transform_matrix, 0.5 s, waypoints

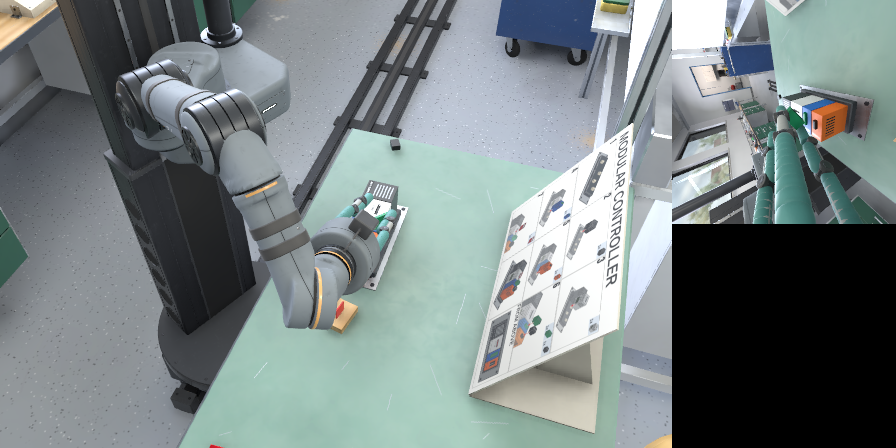R 492 47 157, -38 84 -39, 67 -5 -74, 39. Camera 981 -504 934, -49 47 -74, 71 71 -3
matrix: 0.640 0.667 -0.381 0.492 0.545 -0.045 0.837 0.047 0.541 -0.744 -0.392 0.157; gripper: 0.039

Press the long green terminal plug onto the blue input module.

matrix: 0.893 0.169 -0.418 0.468 0.428 -0.026 0.904 0.060 0.142 -0.985 -0.096 0.152; gripper: 0.001
